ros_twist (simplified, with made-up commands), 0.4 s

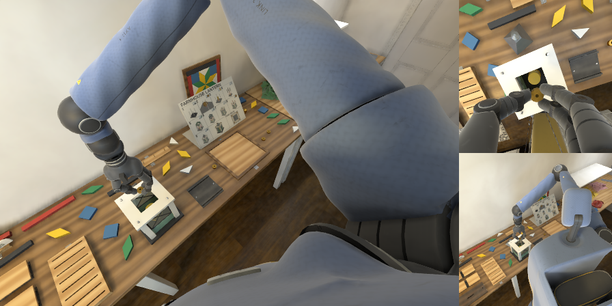R 588 134 265, 0 0 -100, -4 -100 0, 13, tips 0 -19 176, 15 17 178, -15 16 177. Base. Camera 128 -34 904, 58 -26 -77, -40 -91 0

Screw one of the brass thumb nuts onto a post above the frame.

twist: {linear: {x: -0.027, y: 0.012, z: -0.008}, angular: {x: 0.01, y: 0.00, z: 0.52}}
gripper: {position: 0.000}
thumb: {thumb_x: 0.000, thumb_y: 0.000, thumb_z: 0.000}
index: {index_x: 0.000, index_y: 0.000, index_z: 0.000}
middle: {middle_x: 0.000, middle_y: 0.000, middle_z: 0.000}
cmd_vel: {linear: {x: 0.000, y: 0.000}, angular: {z: 0.000}}
